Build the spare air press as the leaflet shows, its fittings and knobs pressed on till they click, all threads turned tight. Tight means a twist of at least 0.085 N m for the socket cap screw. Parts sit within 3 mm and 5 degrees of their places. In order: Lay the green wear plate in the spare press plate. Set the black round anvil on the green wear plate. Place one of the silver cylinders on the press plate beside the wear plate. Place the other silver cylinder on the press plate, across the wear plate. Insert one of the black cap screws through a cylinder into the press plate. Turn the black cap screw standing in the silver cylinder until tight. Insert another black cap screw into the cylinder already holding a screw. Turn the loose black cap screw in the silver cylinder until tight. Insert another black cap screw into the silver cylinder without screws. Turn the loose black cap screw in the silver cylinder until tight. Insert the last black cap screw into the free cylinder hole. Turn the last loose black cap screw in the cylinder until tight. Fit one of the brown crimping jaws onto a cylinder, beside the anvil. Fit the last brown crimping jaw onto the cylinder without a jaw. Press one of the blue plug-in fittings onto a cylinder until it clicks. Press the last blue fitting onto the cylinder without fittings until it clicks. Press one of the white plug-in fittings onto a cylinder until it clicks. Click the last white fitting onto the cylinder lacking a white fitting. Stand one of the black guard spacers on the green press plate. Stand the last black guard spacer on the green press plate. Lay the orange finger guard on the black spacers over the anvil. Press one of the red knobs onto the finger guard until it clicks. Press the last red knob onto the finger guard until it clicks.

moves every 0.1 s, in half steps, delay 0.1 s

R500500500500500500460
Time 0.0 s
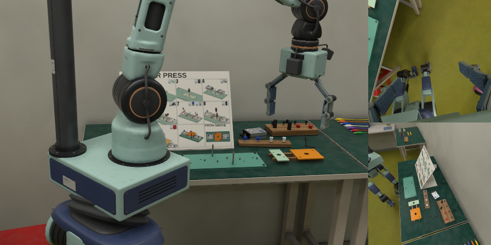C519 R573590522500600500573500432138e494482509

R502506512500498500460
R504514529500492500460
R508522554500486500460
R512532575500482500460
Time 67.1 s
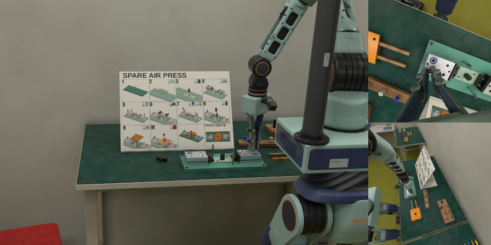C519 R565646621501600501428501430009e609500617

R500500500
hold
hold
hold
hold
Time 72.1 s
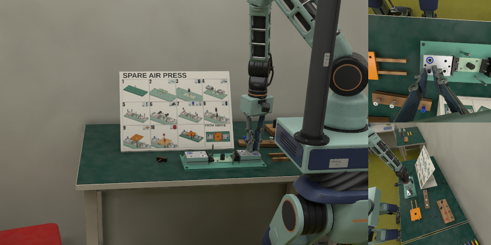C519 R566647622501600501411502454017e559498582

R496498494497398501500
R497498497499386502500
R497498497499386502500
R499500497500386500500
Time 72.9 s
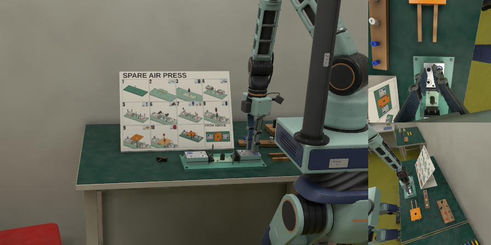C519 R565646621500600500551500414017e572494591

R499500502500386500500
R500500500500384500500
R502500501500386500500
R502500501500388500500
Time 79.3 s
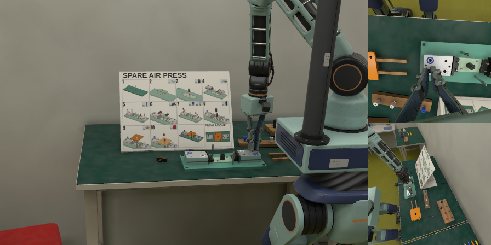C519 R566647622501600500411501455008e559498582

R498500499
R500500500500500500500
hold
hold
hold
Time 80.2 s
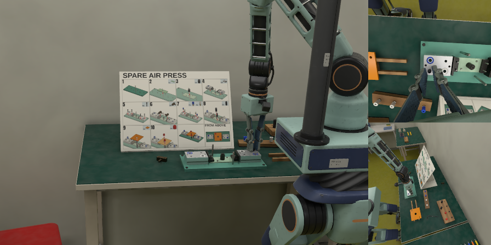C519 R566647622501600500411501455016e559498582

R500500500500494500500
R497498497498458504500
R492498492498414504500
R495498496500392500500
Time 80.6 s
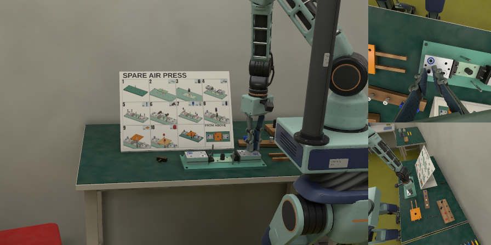C519 R566646621500600500423500436016e561497584

R494498498500386500500
R494498498499384502500
R499498497499384502500
R501500498502386501500
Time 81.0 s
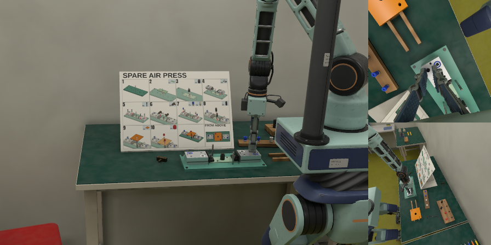C519 R565646621500600499498499400016e568495588

R500500500500384500500
R500500500500384500500
R500500500500386500500
R502500501500386500500
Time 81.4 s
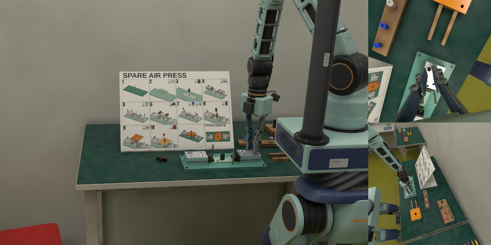C519 R565646621500600500576500435016e574493593

R501500503500386500500
R502500501500386500500
R500500500500386500500
R499500502500384500500
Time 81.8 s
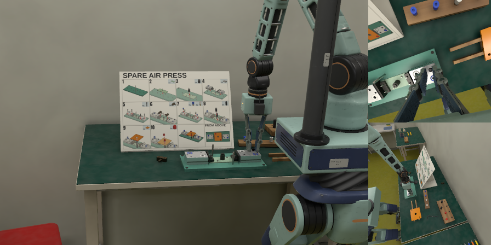C519 R565646621500600500598500517016e580493597

R499500502500384500500
R499500502500388500500
R500500500500386500500
R500500500500384500500
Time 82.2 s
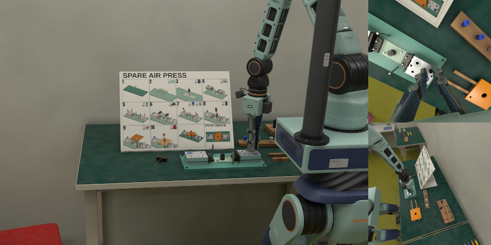C519 R565646621500600500549500587016e585493601

R503500499500386500500
R502502501500386500500
R500502500500386500500
R499500502500386500500
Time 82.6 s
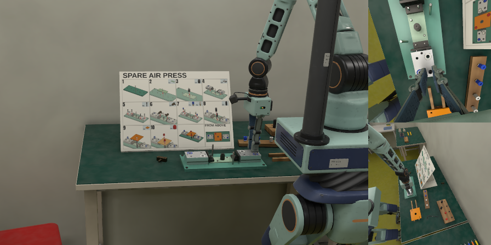C519 R565646621500600500464500593016e591494606

R502500501500386500500
R502500501500388500500
R500502500500384500500
R500502500501384498500
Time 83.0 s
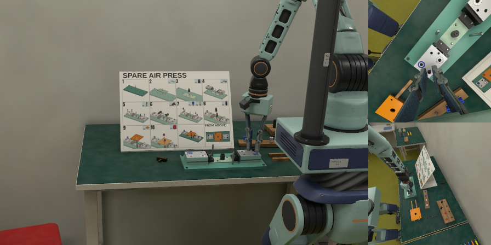C519 R565646621500600499405500533016e599495611

R500502500501384498500
R500500500500386500500
R502500501498390499484
R502500501500426500500
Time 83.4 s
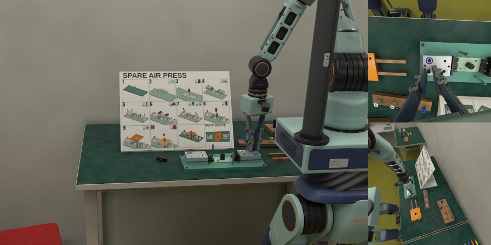C519 R565647621500600500415500448016e607499616

R500500500500470500500
R498500499
hold
hold
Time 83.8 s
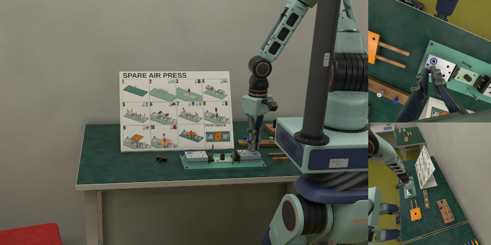C519 R565647621500600500429500429009e610501618

R498500499499504502500
R498500499499540502500
R498500499500586500500
R496500498500608500500
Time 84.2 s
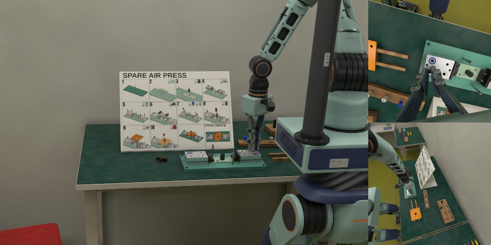C519 R565647621500600499416500446009e609500618

R496500498500614500500
R496500498502616501500
R497500497502618501500
R497500497499616502500
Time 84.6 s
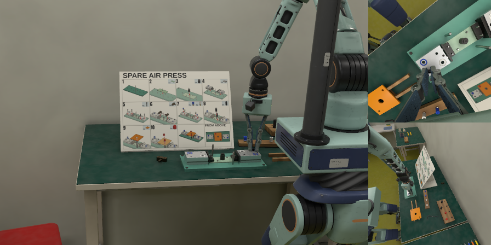C519 R566647621500600500404500530008e601497613

R497500497499616502500
R495500496500618500500
R495500496500618500500
R495500496499616502500
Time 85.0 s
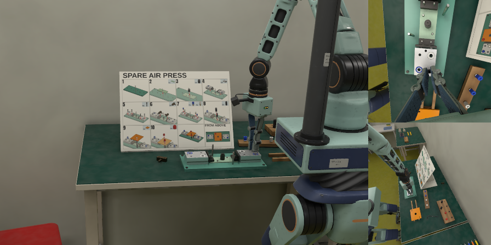C519 R566647621501600500461501592008e594494607

R495500496499618502500
R495500496499616502500
R495500496499616502500
R493500495499616502500
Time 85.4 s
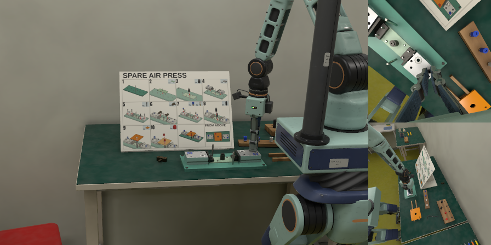C519 R566647621500600500557500582008e586493602

R493500495499616502500
R493500495499616502500
R493500495499614502500
R493500495497618501500
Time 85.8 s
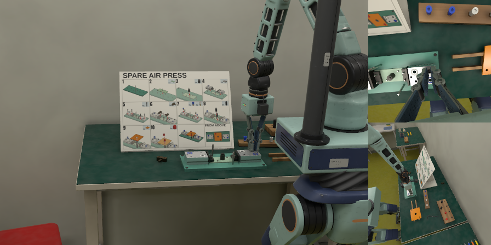C519 R566647622500600500598500520008e582493599

R492500494497616501500
R492500494499618502500
R492500494499616502500
R492500494499616502500
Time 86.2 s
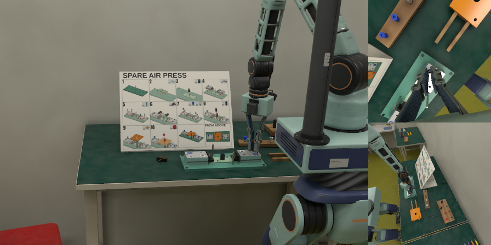C519 R566647622500600500578500437008e576493595

R492500494497614501500
R492500494497616501500
R491500492497618501500
R491500492499616502500
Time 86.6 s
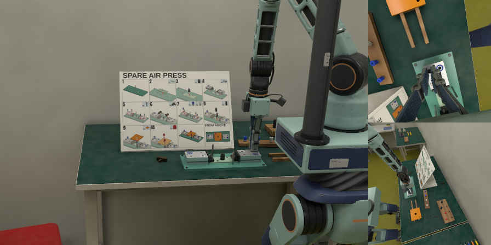C519 R566647622501600500501500400008e570494591

R491500492497614501500
R491502492497616501500
R491502492497612501500
R491502492497578501500
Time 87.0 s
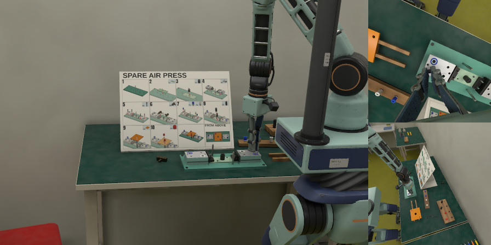C519 R566647622501600500418501443008e561497583

hold
R491500492498506504500
hold
hold
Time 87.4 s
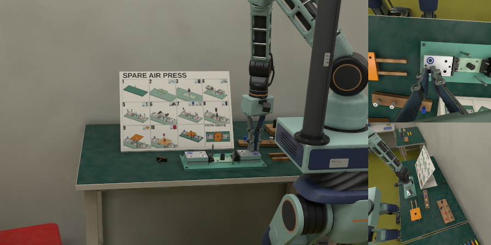C519 R566647622501600501410501455008e560498582

R498500499500500500500
hold
hold
R498500499
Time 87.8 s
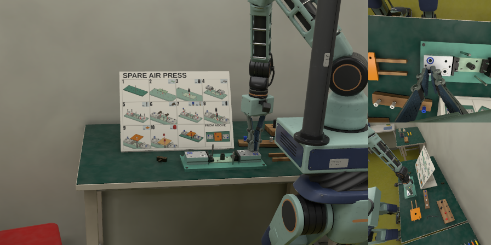C519 R566647622501600501410501456008e560498582

R500500500500500500500
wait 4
R500500500500500500510
R500500500500500500508
hold
hold
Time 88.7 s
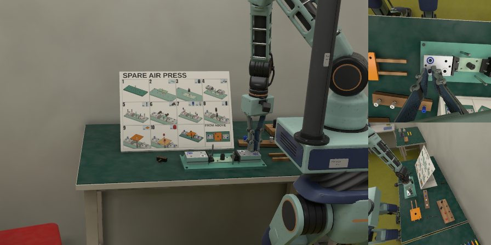C519 R566647622501600501410501456017e560498582

R498500499497476501500
R493498495497430501500
R492496494499398502500
R493498495500386500500
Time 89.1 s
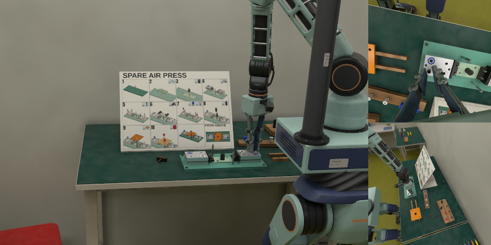C519 R566647621500600500424500435017e562497584

R495498496499384502500
R497500497499382502500
R499500497499382502500
R498500499500386500500
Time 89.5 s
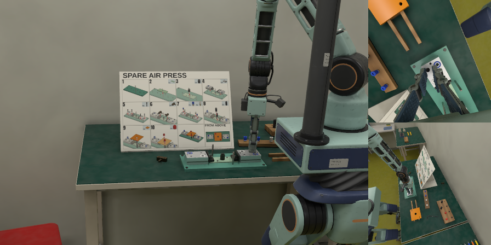C519 R565647621500600500501500400017e569494589

R500500500500386500500
R502498501499388502500
R502498501499386502500
R502500501502386501500
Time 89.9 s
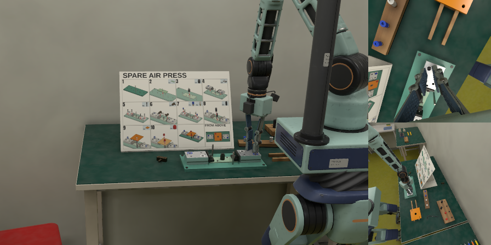C519 R565646621500600499578499437017e575493594

R500500500502386501500
R499500502500386500500
R498500504500384500500
R499500502500386500500
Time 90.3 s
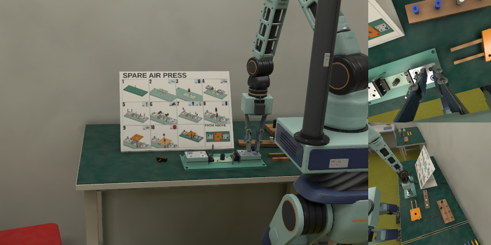C519 R565646621500600499598500520017e581493598

R498502499500386500500
R498502499500386500500
R500500500500384500500
R500500500500384500500
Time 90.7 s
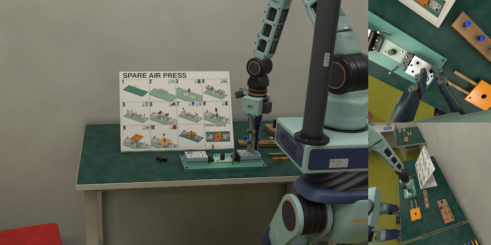C519 R565646621500600499548500588017e586493602

R500500500500386500500
R502502501500388500500
R502500501500386500500
R502500501500386500500
